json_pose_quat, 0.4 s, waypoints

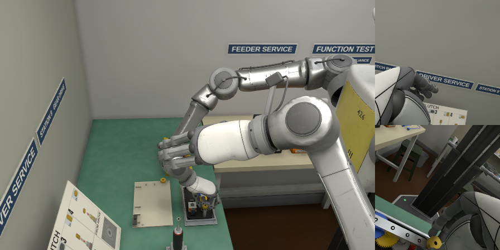R 519 -40 874, -3 0 -100, -100 3 3, 15, tips 16 35 134, 26 66 135, 7 67 135, -11 43 66. L 587 266 1394, 34 -66 -67, -90 -43 -3, 104, tips 9 10 133, 25 -112 135, 7 -113 135, -11 -113 131. Camera 600 762 1776, 0 -83 -56, -100 -2 4
{"right": {"position": [0.519, -0.040, 0.874], "rotation": [0.011, 0.697, -0.717, -0.013], "gripper": 0.015, "thumb": [0.016, 0.035, 0.134], "index": [0.026, 0.066, 0.135], "middle": [0.007, 0.067, 0.135], "ring": [-0.011, 0.043, 0.066]}, "left": {"position": [0.587, 0.266, 1.394], "rotation": [0.204, 0.771, -0.491, 0.351], "gripper": 0.104, "thumb": [0.009, 0.010, 0.133], "index": [0.025, -0.112, 0.135], "middle": [0.007, -0.113, 0.135], "ring": [-0.011, -0.113, 0.131]}}

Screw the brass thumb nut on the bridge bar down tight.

{"right": {"position": [0.519, -0.041, 0.872], "rotation": [0.005, 0.453, -0.891, -0.015], "gripper": 0.000, "thumb": [0.017, 0.049, 0.129], "index": [0.025, 0.058, 0.133], "middle": [0.006, 0.061, 0.133], "ring": [-0.011, 0.045, 0.061]}, "left": {"position": [0.586, 0.266, 1.394], "rotation": [0.203, 0.771, -0.491, 0.352]}}
